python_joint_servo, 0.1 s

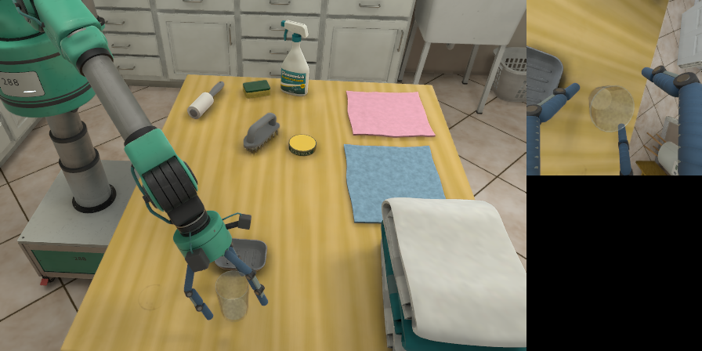R joints -42 72 13 33 16 36 60, 850 795 66, 22 41 -88, 42 78 47, 128. Torso joints 276. Camera 1330 881 862, -74 -5 -68, -6 100 -1
arm.servo_j([-0.729, 1.251, 0.231, 0.583, 0.273, 0.632, 1.039])
arm.gripper.move(0.128)
torso.move(0.276)

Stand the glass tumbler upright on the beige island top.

arm.servo_j([-0.724, 1.155, 0.273, 0.660, 0.286, 0.610, 1.020])
